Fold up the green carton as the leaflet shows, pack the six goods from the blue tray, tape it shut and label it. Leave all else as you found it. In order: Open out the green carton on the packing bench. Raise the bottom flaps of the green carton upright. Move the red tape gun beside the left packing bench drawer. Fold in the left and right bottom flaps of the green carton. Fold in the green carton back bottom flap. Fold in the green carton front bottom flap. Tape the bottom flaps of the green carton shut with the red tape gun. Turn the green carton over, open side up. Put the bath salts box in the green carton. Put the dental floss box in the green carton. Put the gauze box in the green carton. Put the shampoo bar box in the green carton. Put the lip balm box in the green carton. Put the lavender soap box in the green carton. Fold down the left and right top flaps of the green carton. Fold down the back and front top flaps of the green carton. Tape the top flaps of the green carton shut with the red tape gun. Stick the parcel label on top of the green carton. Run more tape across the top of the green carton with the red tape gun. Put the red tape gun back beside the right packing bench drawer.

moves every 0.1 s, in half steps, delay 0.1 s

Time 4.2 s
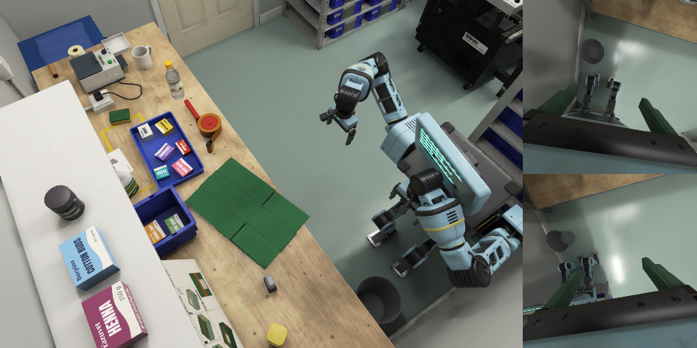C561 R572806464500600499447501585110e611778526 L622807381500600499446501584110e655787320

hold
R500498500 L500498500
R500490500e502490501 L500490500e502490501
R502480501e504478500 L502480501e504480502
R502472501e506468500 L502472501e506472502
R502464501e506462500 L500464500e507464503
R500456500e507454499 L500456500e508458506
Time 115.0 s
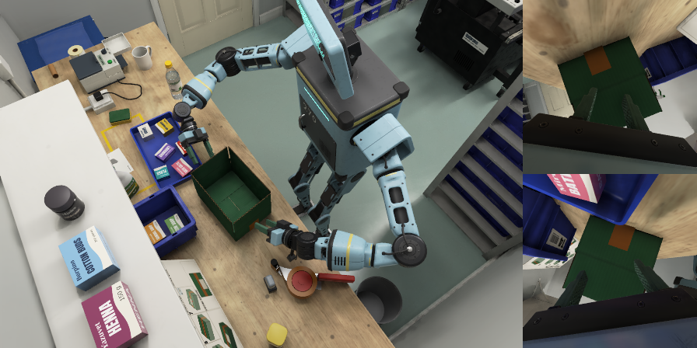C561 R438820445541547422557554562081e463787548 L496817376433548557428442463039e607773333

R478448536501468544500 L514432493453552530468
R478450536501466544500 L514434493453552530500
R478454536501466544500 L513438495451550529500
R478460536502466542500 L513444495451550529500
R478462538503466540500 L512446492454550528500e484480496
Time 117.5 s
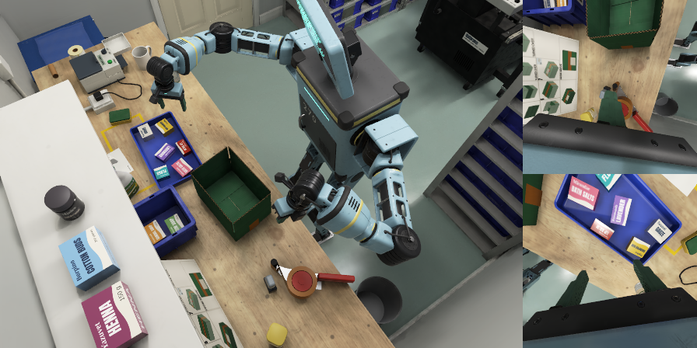C561 R407796492500600500402500518081e459755548 L510775360465594492584535541000e593755331

B510489525
B518482542
B523478552
B524477554
B520480547
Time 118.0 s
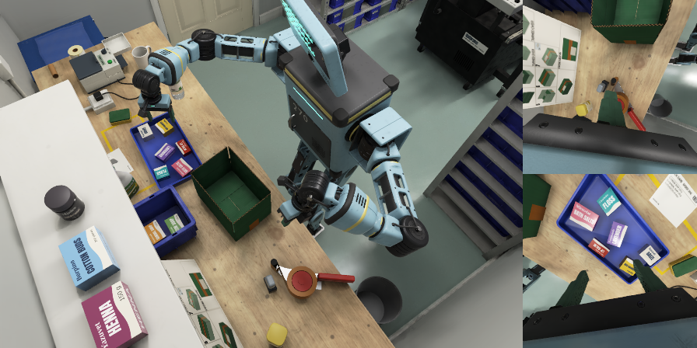C561 R395796474500600500400500505081e442755538 L515775357467594488578534552000e599755338

B513487532
hold
hold
hold
hold
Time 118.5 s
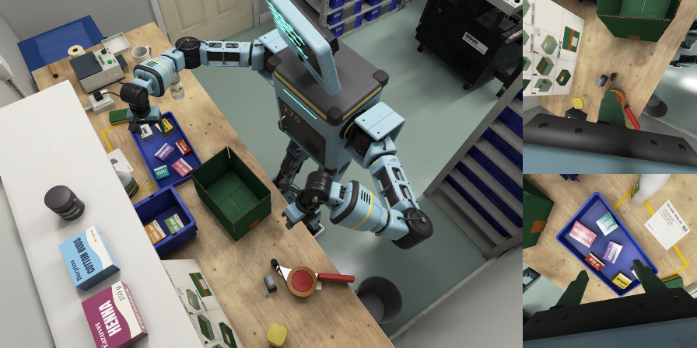C561 R390796462500600500400500497081e428755528 L518775355468594485574534558000e604755344

hold
hold
hold
hold
hold
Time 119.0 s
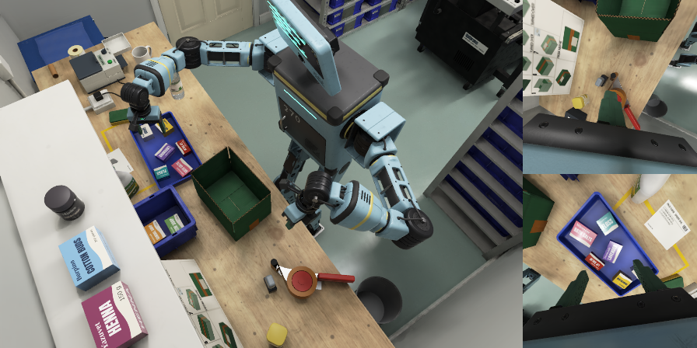C561 R390796462500600500400500497081e428755528 L518775355468594485574534558000e604755344

Re501484503
R500502500e502470505
Re505464504
Re506464502
Re506464502
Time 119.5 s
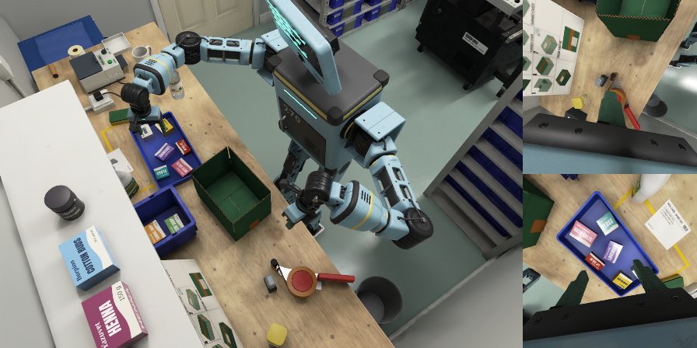C561 R390796462500600500400500497081e429750529 L518775355468594485574535558000e604755344

R500504500e504468500
Re505466498
Re508464497
Re508464492
Re508464490
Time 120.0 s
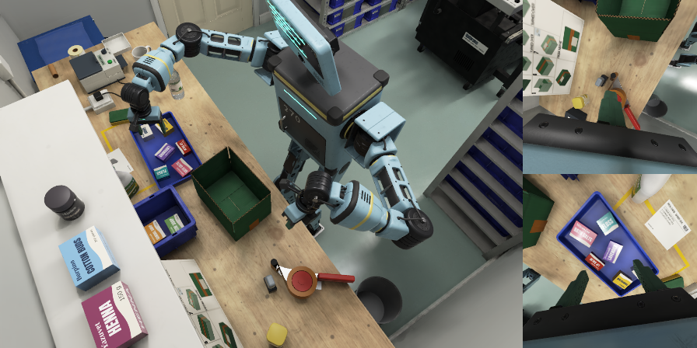C561 R390796462500600500400500497081e430740528 L518775355468594485574534558000e604755344

R502502501501500498500e510466491
Re511466489
Re512466488
Re512466486
Re512470486
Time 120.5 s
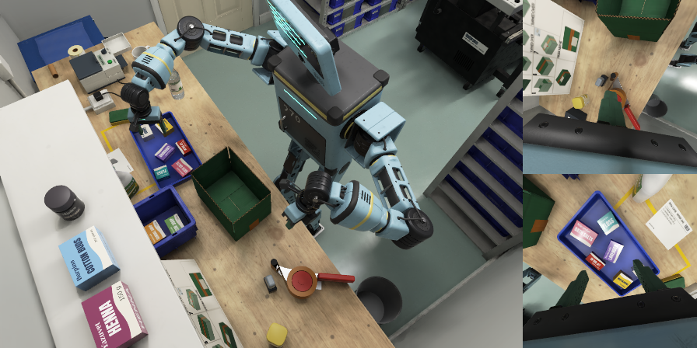C561 R390796462500600500400500497081e433731526 L518775355468594485574534558000e604755344

hold
hold
hold
hold
hold
R521534487500480500503e491522507
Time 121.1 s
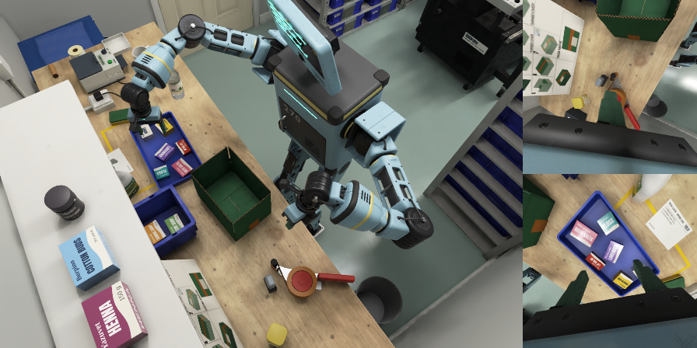C561 R390796462500600500400500497081e435727524 L518775355468594485574534558000e604754344

R540568476500460500500e481550509
R546582472500452500497e477564508
R545572469497452501494
R549582471500452500500
R547576470500452500500
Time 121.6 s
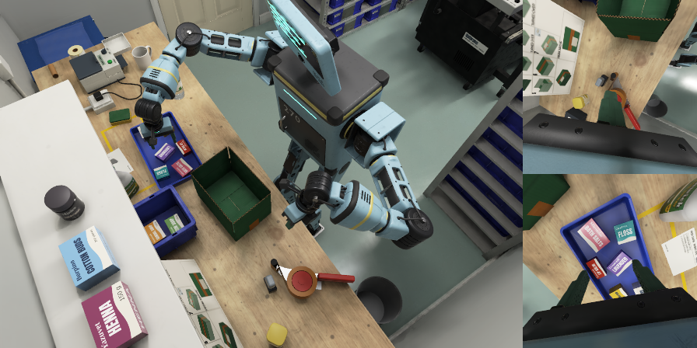C561 R399812456500600500406500465078e431738525 L518775355468594485574534558000e604755344

R547578470500452500500
R544574473498456499500e496528474
R527546483498472499500
R509514495500490500503
hold
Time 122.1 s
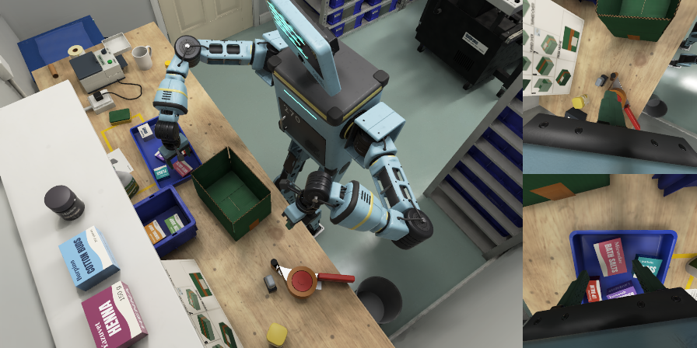C561 R411831449500600500428500431078e429746518 L518775355468594485574534558000e604755344

R500500500500502500496
hold
hold
R500534500
R500566500
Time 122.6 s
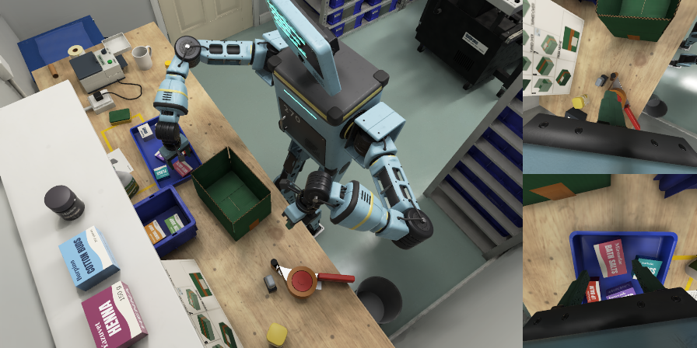C561 R411831449500600500428500431077e429747518 L518775355468594485574534558000e604755344

R500574500e496550490
R497558497e498544495
R498538499
R500518500500502500468
R500504500
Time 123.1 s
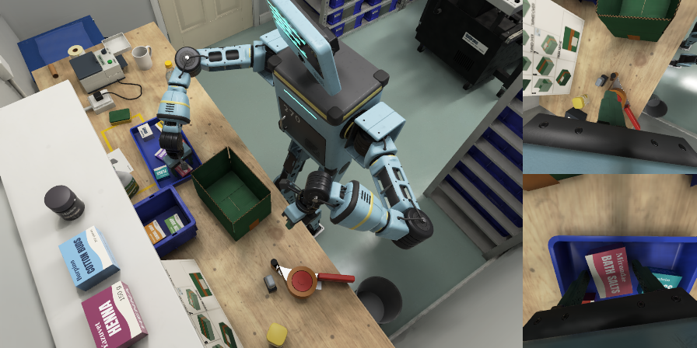C561 R411847449500600500428501431077e429756516 L518775355468594485574534558000e604755344

hold
hold
hold
hold
R502494501
R502458501
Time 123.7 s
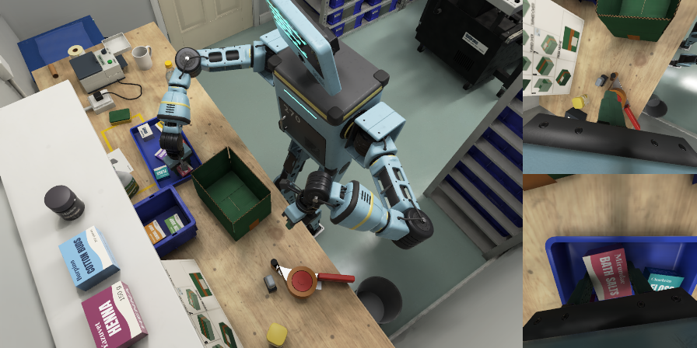C561 R411847449500600500427500432056e429756515 L518775355468594485574534558000e604755344

R500414500
R500384500e505442524
R502376501500500500500e509438521
R501372498e509440519
R503376497500502500500e510446513
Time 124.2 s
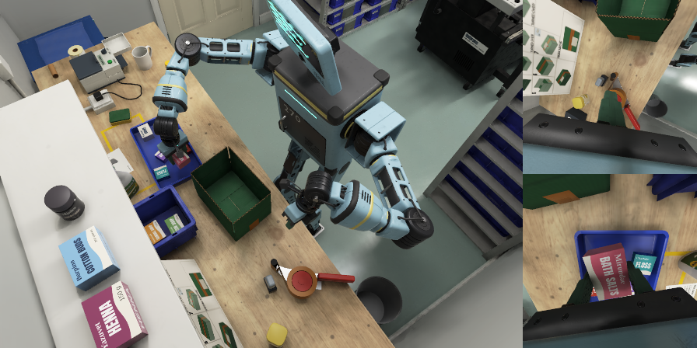C561 R411821449500600500427499432056e429745521 L518775355468594485574535558000e604754344

R515390491501514498500e513450501
R529402477500530500500
R548434462502552501500
R565464449503570499500
R570482442500576500500e518466451
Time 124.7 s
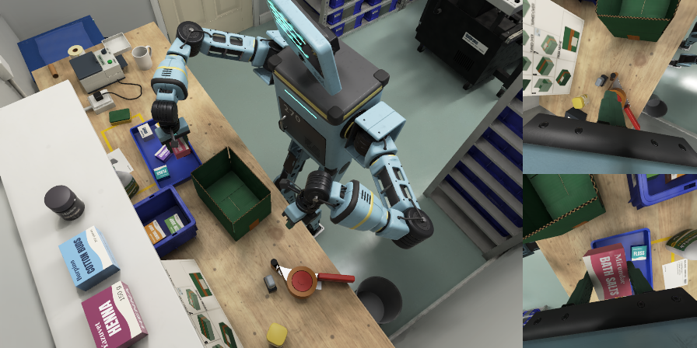C561 R419796443500600500410500457056e433732520 L518775355468594485574534558000e604754344

R571492443500578500500e522466448
R571496445500580500500e522474442
R571500445500580500500e524476443
R571502445500578500500e528476442
R569504444500578500500e532480440
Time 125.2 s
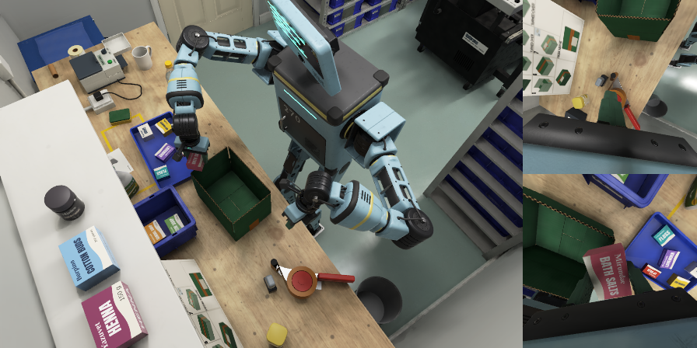C561 R439795427500600500404500529056e439724504 L518775355468594485574534558000e604755344

R570502442497580501500e536478439
R565506447500574500500e537482442
R541504469500546500500
R513498490
R499500502
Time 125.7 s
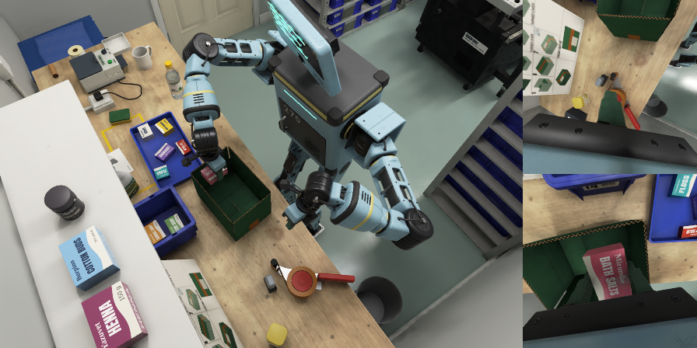C561 R454795414499600500436499577056e448719489 L518775354468594485574534558000e604755344

hold
hold
hold
R501498498
hold
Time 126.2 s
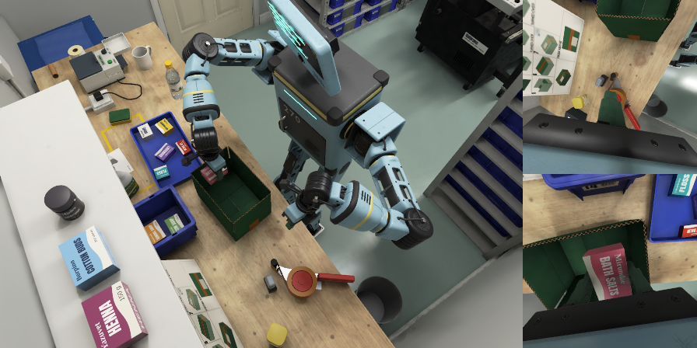C561 R453796415500600500436500577056e448719490 L518775355468594485574534558000e604755344

hold
hold
R503546497
R507592494
R504610495e491548470
R500602496e494544474
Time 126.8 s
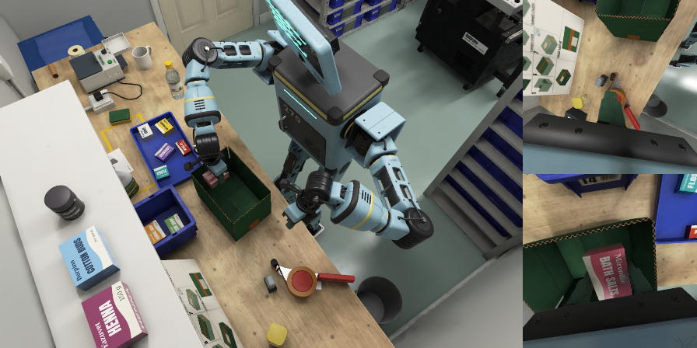C561 R454806414500600501436500577056e446724487 L518775355468594485574534558000e604755344

R500600500
R500600500e484570482
R498596499
R498592499e488570486
R501574498e490564494
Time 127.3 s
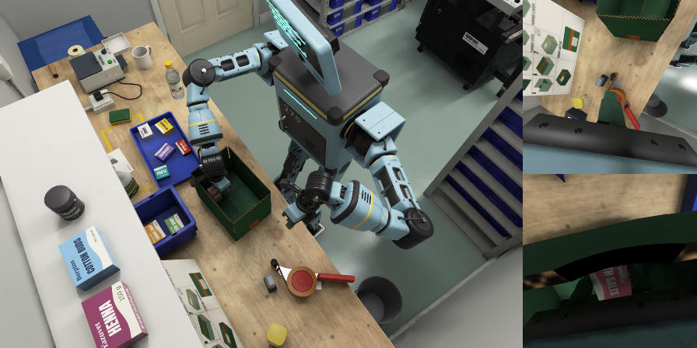C561 R454834414500600500436500577056e443740481 L518775355468594485574535558000e604754344

R500550500
R500524500
R500514500500500500514
R500506500
hold
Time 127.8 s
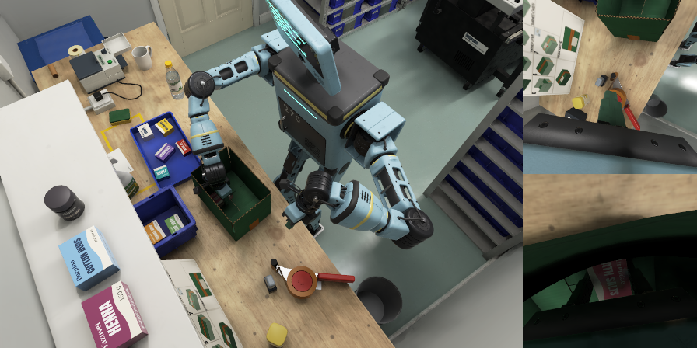C561 R454846414500600500436500577058e442751479 L518775355468594485574534558000e604754344

hold
R500490500
R499442502
R499390502
R498366504e500420530
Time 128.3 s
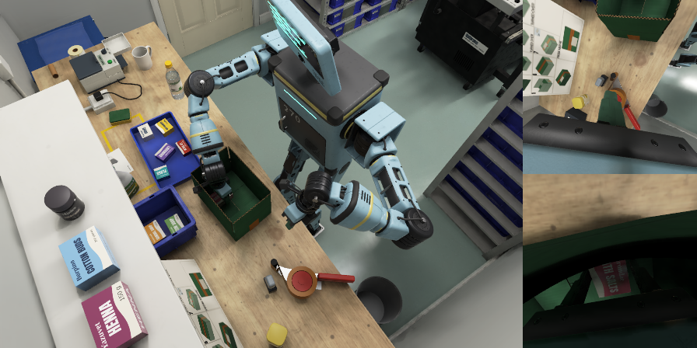C561 R454842414500600500436500577070e442748480 L518775355468594486574534558000e604755344

R500366504e506422528
R498366504e509430530
R493370506500500500505e509440530
R461396521500506500500e500456541
R424430538501512498500e487476551
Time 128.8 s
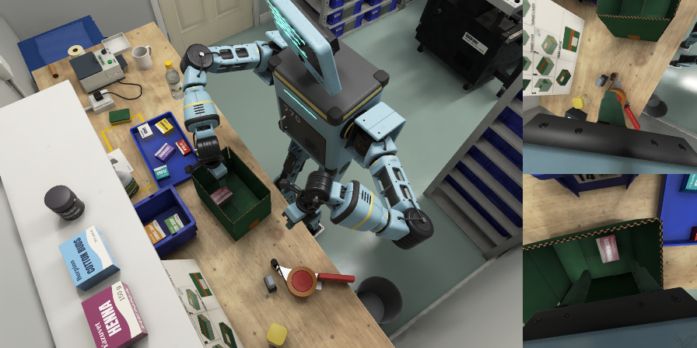C561 R453805415499600499436500577072e443728489 L518775355468593485574535558000e604754344

R390460550501514498500
R375484556500516500500
R371496561500518500500
R371500561500518500500e480518542
R371504559500518500500e486518529
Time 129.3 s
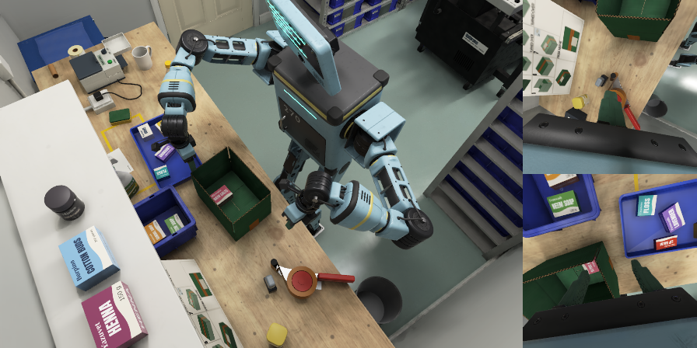C561 R424794428500600499447501585075e437728505 L518775355468594485574534558000e604755344

R374510558500518500500e485526520
R385538552502516501500e484540508
R402566544501512503500e484550498
R437594526499508502500e485554494
R472612510499504502500e489556491
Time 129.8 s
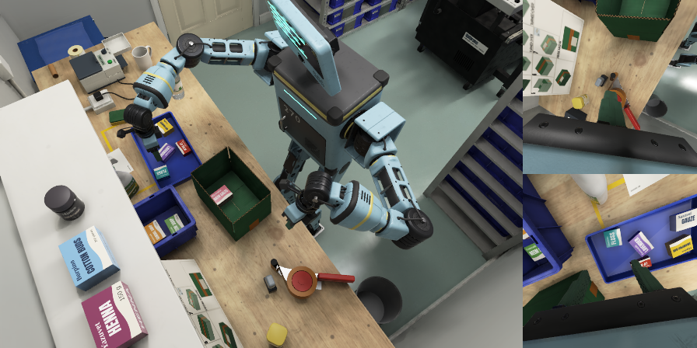C561 R392802444501600500460500592075e433737509 L518775355468594486574534558000e604755344

R494628500e490564487
R500616496e493558486
R501572498e498536490
R500524500
hold
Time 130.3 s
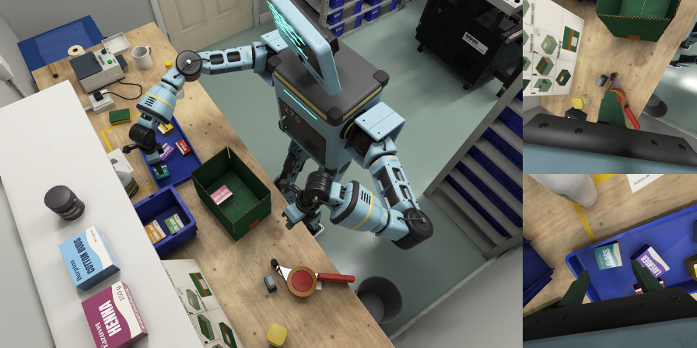C561 R389831445500600501462500592075e430752506 L518775355468594486574534558000e604755344

hold
hold
hold
hold
hold
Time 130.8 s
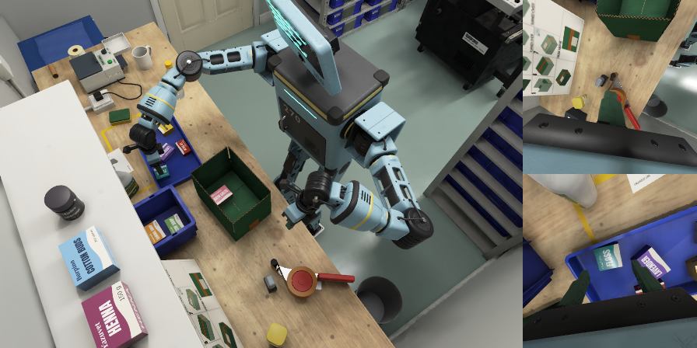C561 R389831445500600500462500592075e431752506 L518775355468594485574534558000e604754344

R498500499
R498500499
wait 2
R502532496
R503566493
R503576493
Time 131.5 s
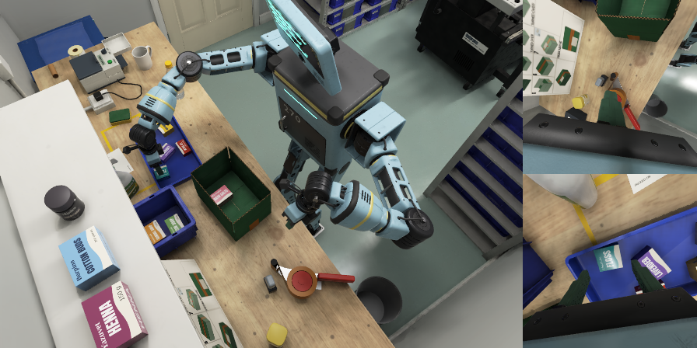C561 R388833445500600500462500593075e431753505 L518775355468594485574535558000e604754344

R500560496
R500538500
R500518500500500500469
hold
hold
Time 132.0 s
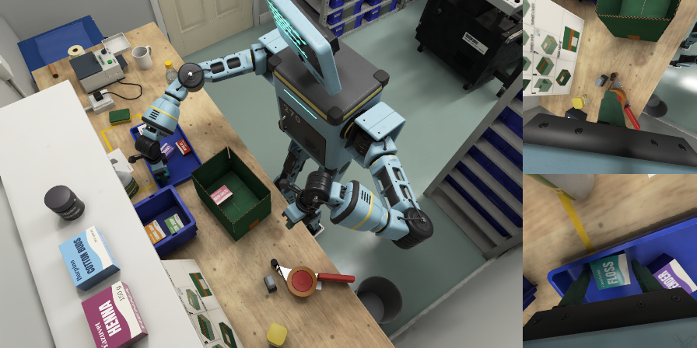C561 R389847444500600500462500592072e431762502 L518775355468594485574534558000e604754344

hold
R500494500
R502456501e496464509
R502410501e496438520
R499380502e499430523
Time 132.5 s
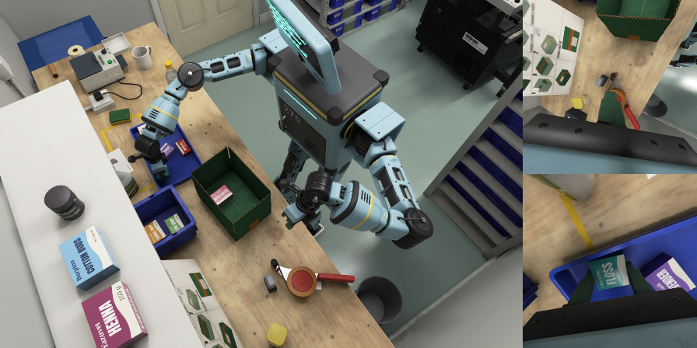C561 R389843444500600500462500592054e431759502 L517775355468594486574534558000e604755344

R501370503e502432520
R504370500e507434514
R508372497500498500500e511436511
R534382486500494500500e514438508
R566404471501490498500e516444502
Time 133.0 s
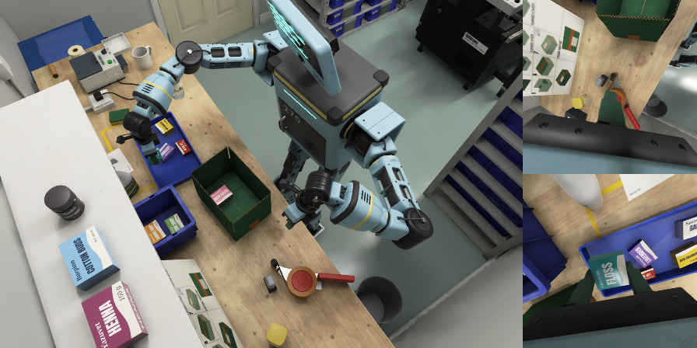C561 R389809443499600500461500592054e432741508 L518775355468594485574534558000e604755344

R598440456502486501500e517454496
R620476446502484501500e514466486
R626492442501484498500e516472476
R629500441501484498500e518478466
R629500441498484499500e521478459
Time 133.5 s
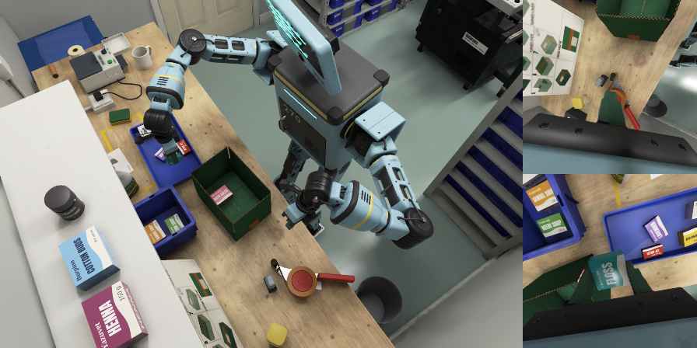C561 R416795431500600500450499587054e436729505 L518775355468594486574534558000e604755344

R629506441500482500500e526484448
R628508443501482498500e529488441
R618504445500484500500e532488440
R572506467500490500500e521496461
R524502488
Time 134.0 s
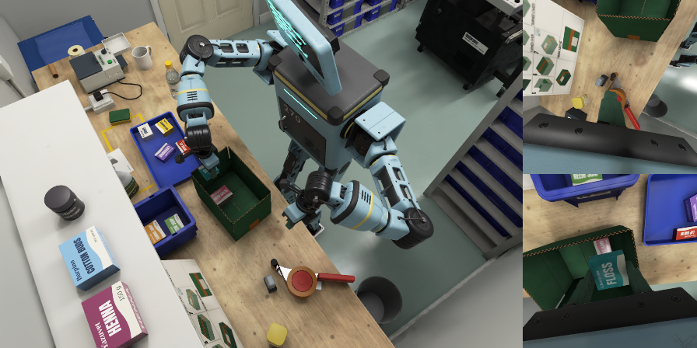C561 R451795415499600500437499578054e444724491 L518775355468594485574534558000e604755344

R500496500
hold
hold
hold
R500548500
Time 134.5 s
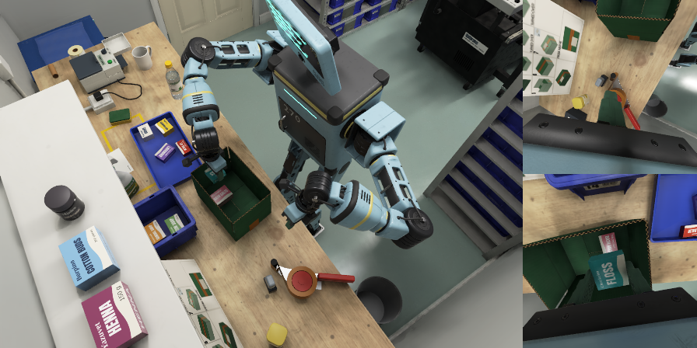C561 R454796414500600500436500577054e445724489 L518775355468594485574534558000e604754344

R497596501
R497616501e486552481
R498610499e491548479
R500608500e494552478
R500604500e496554479
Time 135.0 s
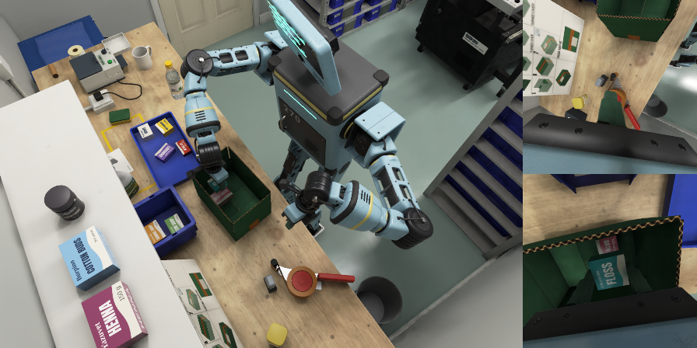C561 R454818414500600500436500577054e442735485 L517775355468594485574534558000e604755344

R498580499e498544484
R500556500e498532488
R500530500e500516496
R500516500500500500514e499508497
hold
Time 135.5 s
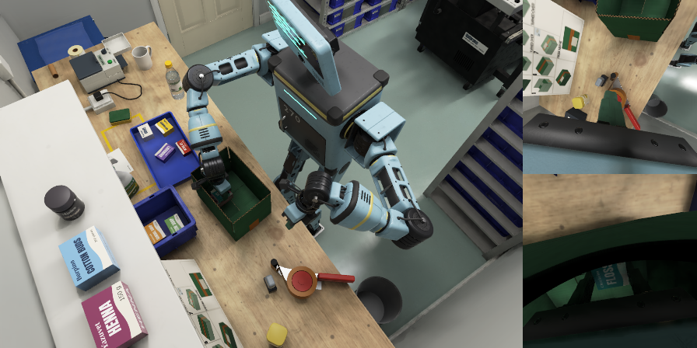C561 R454837414500600500436500576054e442745481 L518775355468594485574534558000e604755344

hold
hold
R500490500
R502444501
R502392501e503440525
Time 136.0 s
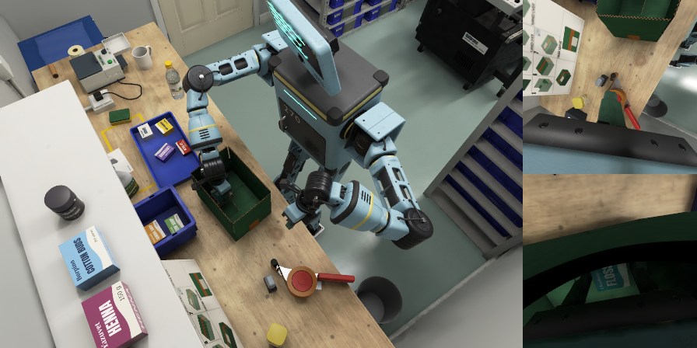C561 R454838414500600500436500576068e442745481 L518775355468594485574534558000e604755344

R500368500e507428529
R499370502e510434528
R492376508501496498500e507442531
R478386521501490498500e502450542
R445428553500476500500e481476566
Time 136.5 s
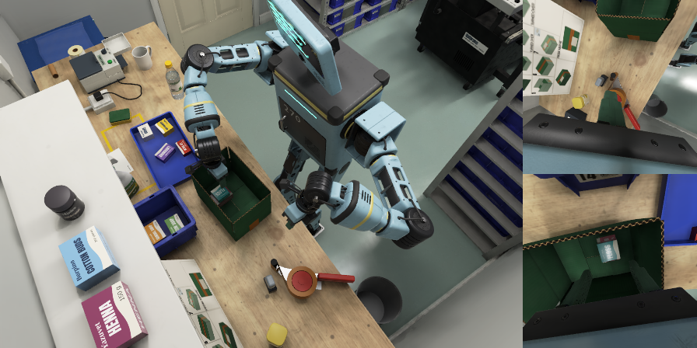C561 R453805415500600500435500576068e443728489 L518775355468594485574534558000e604755344

R414468581500462500500e464500591
R399498597501456498500e459520598
R395496595500454500503e468520597
R398494594500454500500e479520593
R400498595502456501496e484524586
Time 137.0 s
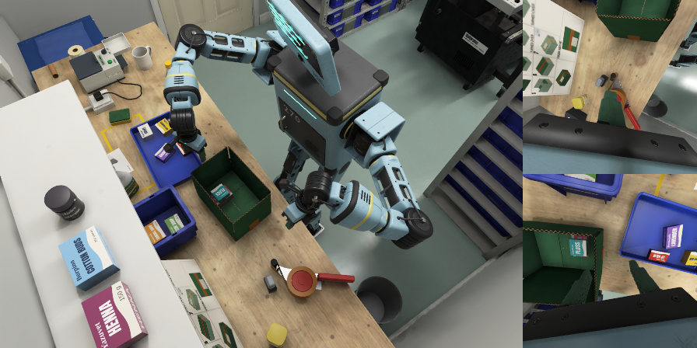C561 R431794435500600499413500550070e435728513 L517775355468594485574534558000e604755344

R398498594500456500500e488524580
R398504594500454500500e492526570
R396500593499454502500e497524564
R398500594501454503500e500522552
R400504595502454501500e498524540
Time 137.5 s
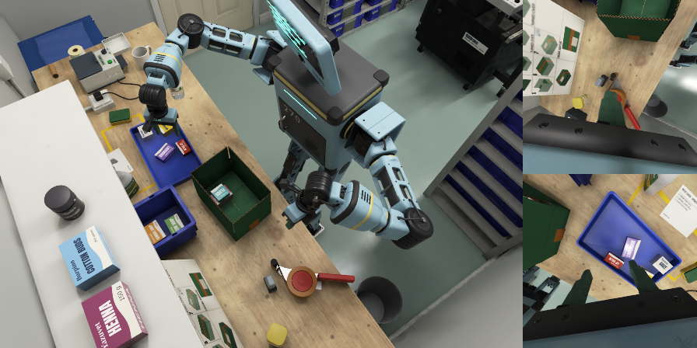C561 R403794462500600499400500510066e433734534 L518775355468593485574535558000e604754344

R398502594500454500500e498522530
R396506593500456500500e499522519
R397510591499456502500e496520505
R408536581501460503500e492528492
R425564566501466503500e490538487
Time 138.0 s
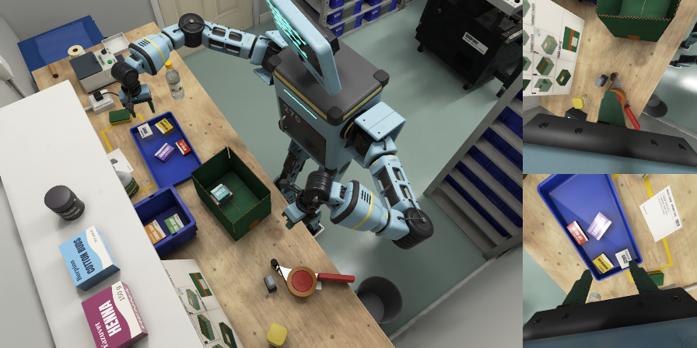C561 R375796488501600499405501468066e432741541 L518775355468594485574534558000e604755344

R453594539499478502500e489546489
R479614515e490550492
R493622501e493550491
R497614497
R500570496
